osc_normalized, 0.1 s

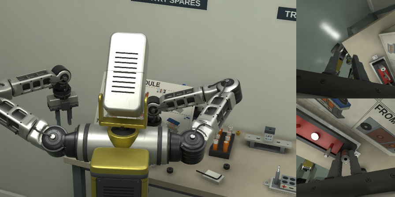R 311 -90 50, 0 0 -100, 46 -89 0, 18. L 340 260 152, 0 0 -100, 46 -89 0, 32. Base. Camera -1213 -106 1078, 89 2 -46, 4 -100 3

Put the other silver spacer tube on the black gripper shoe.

[0.000, 0.000, -0.006, 0.000, 0.000, 0.000, 1.00, 0.000, 0.000, 0.000, 0.000, 0.000, 0.000, 0.42, 0.000, 0.000, 0.000]
